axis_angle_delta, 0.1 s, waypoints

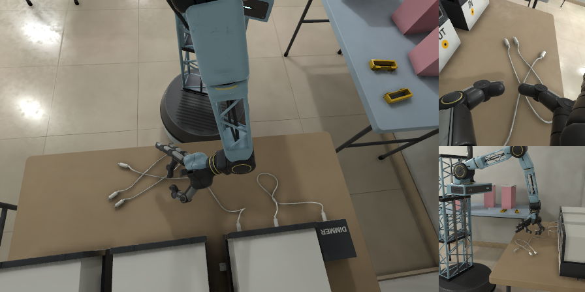R 695 42 80, 30 -72 -62, -87 -47 13, 22, tips 0 -24 158, 30 125 157, 0 21 160, -30 125 157. Camera 859 190 883, -38 -2 -92, -22 97 7

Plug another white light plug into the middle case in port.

position: -0.6 -4.8 -0.7; rotation: 0.07 0.03 -1.00 13.4; gripper: 2.2; thumb: 0.0 0.0 0.0; middle: 0.0 0.0 0.0; ring: 0.0 0.1 -0.1
